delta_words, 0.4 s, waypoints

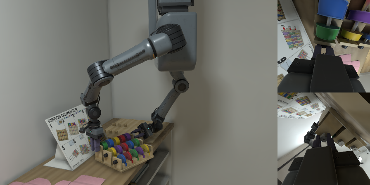R -44 595 1626, -70 0 -71, 46 76 -46, 24. L -251 592 1416, 0 100 0, 71 0 -71, 19. Base. Camera 677, -1 20 98, 100 3 0

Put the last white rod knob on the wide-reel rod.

R left 7 near 7 tipaway 0 close 24 L right 0 close 19 B500500500
